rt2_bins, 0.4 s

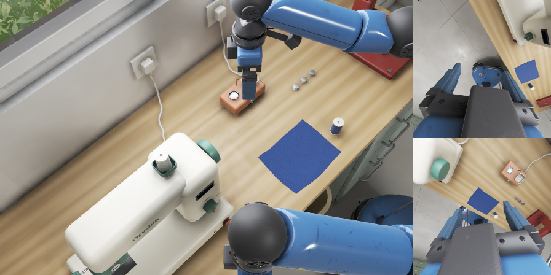R 683 -216 358, 0 0 -100, 0 -100 0, 94. L 684 216 365, 0 0 -100, 0 -100 0, 94. Camera 706 362 1090, 8 -49 -87, -100 -3 -7

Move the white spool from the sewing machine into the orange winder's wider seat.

0 127 128 93 128 128 128 0 128 128 93 128 128 128 0
